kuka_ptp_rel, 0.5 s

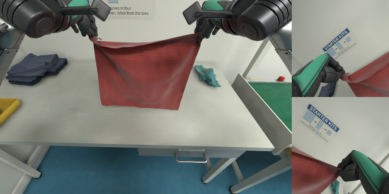R joints 60 42 -32 128 23 -88 46, 543 -159 1186, 57 1 -82, 82 1 57, 0, tips 14 42 124, 21 51 126, 3 49 126, -13 47 122, -27 48 109. L joints 59 38 -30 128 20 -91 44, 540 157 1192, 58 0 -82, -82 -1 -58, 0, tips 13 -47 123, 21 -49 125, 3 -51 126, -12 -47 122, -28 -49 110. Torso joints 266. Base. Head 0 38. Camera 129 1 1324, 72 0 -69, 0 -100 0

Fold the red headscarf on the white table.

R: PTP_REL {A1 -0.26, A2 0.26, A3 0.26, A4 -0.06, A5 0.20, A6 0.33, A7 -0.05}
L: PTP_REL {A1 0.27, A2 -0.31, A3 -0.36, A4 -0.22, A5 -0.24, A6 -0.14, A7 0.00}
SET_base({forward -52.2, left 55.7, turn_left -0.01})
